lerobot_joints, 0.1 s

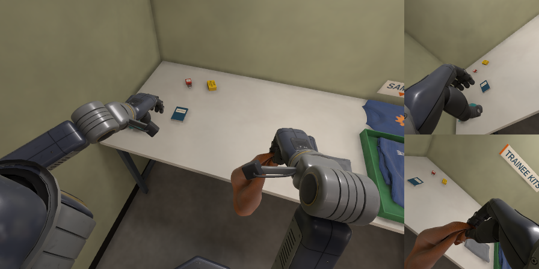R joints -72 24 46 134 -25 -95 -5, 409 -67 430, 26 5 -96, 95 16 26, 0, tips 13 38 126, 22 52 126, 4 53 126, -12 47 122, -28 49 109. L joints -87 -66 83 125 33 -52 41, 462 297 385, 31 0 -95, -95 0 -31, 49, tips 14 -15 124, 21 -79 126, 4 -79 125, -13 -79 122, -27 -82 109. Torso joints 798. Base. Head 18 52. Camera 104 25 852, 58 19 -79, 31 -95 0
{"right_j1.pos": -72.3, "right_j2.pos": 24.1, "right_j3.pos": 46.0, "right_j4.pos": 134.4, "right_j5.pos": -25.3, "right_j6.pos": -95.3, "right_j7.pos": -5.0, "right_grip.pos": 0, "right_thumb_x.pos": 12.8, "right_thumb_y.pos": 38.0, "right_thumb_z.pos": 125.8, "right_index_x.pos": 21.8, "right_index_y.pos": 52.4, "right_index_z.pos": 126.3, "right_middle_x.pos": 4.0, "right_middle_y.pos": 52.6, "right_middle_z.pos": 125.9, "right_ring_x.pos": -12.3, "right_ring_y.pos": 46.9, "right_ring_z.pos": 121.7, "right_little_x.pos": -27.6, "right_little_y.pos": 48.7, "right_little_z.pos": 109.4, "left_j1.pos": -87.5, "left_j2.pos": -66.3, "left_j3.pos": 82.8, "left_j4.pos": 124.8, "left_j5.pos": 33.4, "left_j6.pos": -52.3, "left_j7.pos": 41.5, "left_grip.pos": 51, "left_thumb_x.pos": 14.5, "left_thumb_y.pos": -14.8, "left_thumb_z.pos": 124.3, "left_index_x.pos": 20.7, "left_index_y.pos": -78.9, "left_index_z.pos": 125.7, "left_middle_x.pos": 4.0, "left_middle_y.pos": -78.8, "left_middle_z.pos": 125.4, "left_ring_x.pos": -12.9, "left_ring_y.pos": -79.4, "left_ring_z.pos": 121.8, "left_little_x.pos": -27.4, "left_little_y.pos": -81.6, "left_little_z.pos": 109.4, "t1.pos": 798.0, "forward.pos": 0.0, "left.pos": 0.0, "turn_left.pos": 0.0, "pan.pos": 18.1, "tilt.pos": 52.1}

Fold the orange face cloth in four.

{"right_j1.pos": -74.3, "right_j2.pos": 19.0, "right_j3.pos": 47.8, "right_j4.pos": 134.0, "right_j5.pos": -22.8, "right_j6.pos": -92.2, "right_j7.pos": -1.1, "right_grip.pos": 0, "right_thumb_x.pos": 19.0, "right_thumb_y.pos": 73.0, "right_thumb_z.pos": 109.9, "right_index_x.pos": 19.3, "right_index_y.pos": 33.2, "right_index_z.pos": 118.1, "right_middle_x.pos": 4.7, "right_middle_y.pos": 43.6, "right_middle_z.pos": 121.3, "right_ring_x.pos": -12.3, "right_ring_y.pos": 46.4, "right_ring_z.pos": 121.7, "right_little_x.pos": -27.5, "right_little_y.pos": 48.7, "right_little_z.pos": 109.4, "left_j1.pos": -87.4, "left_j2.pos": -65.9, "left_j3.pos": 82.4, "left_j4.pos": 124.5, "left_j5.pos": 32.9, "left_j6.pos": -52.0, "left_j7.pos": 41.5, "left_grip.pos": 51, "left_thumb_x.pos": 14.6, "left_thumb_y.pos": -14.6, "left_thumb_z.pos": 124.3, "left_index_x.pos": 20.7, "left_index_y.pos": -78.3, "left_index_z.pos": 125.7, "left_middle_x.pos": 4.1, "left_middle_y.pos": -78.2, "left_middle_z.pos": 125.3, "left_ring_x.pos": -12.8, "left_ring_y.pos": -78.9, "left_ring_z.pos": 121.8, "left_little_x.pos": -27.3, "left_little_y.pos": -81.7, "left_little_z.pos": 109.4, "t1.pos": 813.4, "forward.pos": 0.0, "left.pos": 0.0, "turn_left.pos": 0.0, "pan.pos": 18.0, "tilt.pos": 52.1}
